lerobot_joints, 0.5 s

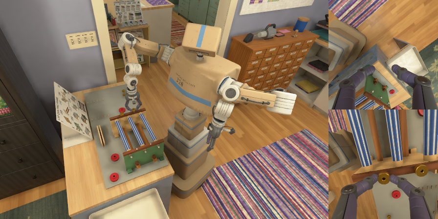R joints 120 23 -123 107 -62 20 -158, 382 -205 210, 0 0 -100, 87 -50 -1, 21, tips 0 -18 146, 0 20 146. L joints 149 57 -122 132 -81 24 16, 319 354 319, 17 0 -99, 79 60 14, 34, tips 0 26 146, 0 -25 147. Torso joints 513. Base. Camera 899 618 1116, -51 -52 -69, -74 68 3
{"right_j1.pos": 120.3, "right_j2.pos": 22.5, "right_j3.pos": -122.6, "right_j4.pos": 107.5, "right_j5.pos": -62.4, "right_j6.pos": 19.8, "right_j7.pos": -157.9, "right_grip.pos": 17, "right_thumb_x.pos": 0.0, "right_thumb_y.pos": -17.9, "right_thumb_z.pos": 146.4, "right_index_x.pos": 0.0, "right_index_y.pos": 20.1, "right_index_z.pos": 146.4, "left_j1.pos": 149.1, "left_j2.pos": 57.3, "left_j3.pos": -122.5, "left_j4.pos": 132.0, "left_j5.pos": -80.9, "left_j6.pos": 24.3, "left_j7.pos": 16.3, "left_grip.pos": 27, "left_thumb_x.pos": 0.0, "left_thumb_y.pos": 26.1, "left_thumb_z.pos": 145.9, "left_index_x.pos": 0.0, "left_index_y.pos": -25.0, "left_index_z.pos": 146.6, "t1.pos": 513.3, "forward.pos": 0.0, "left.pos": 0.0, "turn_left.pos": 0.0}

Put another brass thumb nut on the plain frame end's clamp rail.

{"right_j1.pos": 119.5, "right_j2.pos": 22.5, "right_j3.pos": -122.9, "right_j4.pos": 107.4, "right_j5.pos": -62.1, "right_j6.pos": 19.0, "right_j7.pos": -158.0, "right_grip.pos": 5, "right_thumb_x.pos": 0.0, "right_thumb_y.pos": -4.7, "right_thumb_z.pos": 141.7, "right_index_x.pos": 0.0, "right_index_y.pos": -0.7, "right_index_z.pos": 138.4, "left_j1.pos": 149.0, "left_j2.pos": 57.3, "left_j3.pos": -122.5, "left_j4.pos": 131.9, "left_j5.pos": -80.9, "left_j6.pos": 24.3, "left_j7.pos": 16.3, "left_grip.pos": 27, "left_thumb_x.pos": 0.0, "left_thumb_y.pos": 26.1, "left_thumb_z.pos": 145.9, "left_index_x.pos": 0.0, "left_index_y.pos": -24.8, "left_index_z.pos": 146.6, "t1.pos": 513.3, "forward.pos": 0.0, "left.pos": 0.0, "turn_left.pos": 0.0}
